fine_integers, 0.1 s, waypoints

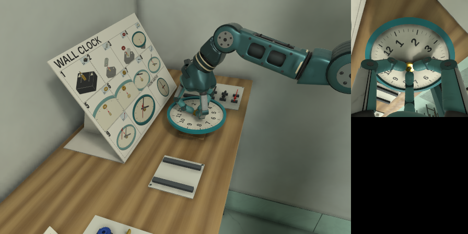R 395 369 910, 0 1 -100, -47 -88 0, 15, tips 0 -16 137, 14 8 137, -12 7 136. Base. Camera -207 576 1354, 79 -19 -58, -24 -97 -2
39528,36888,90957,-30413,7638,80,1475,0,-1620,13651,1426,823,13680,-1244,718,13636,0,0,0

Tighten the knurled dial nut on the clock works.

39536,36853,90651,-31108,4012,90,34,0,-320,12851,-275,-277,12380,356,-182,12336,21,-1,1
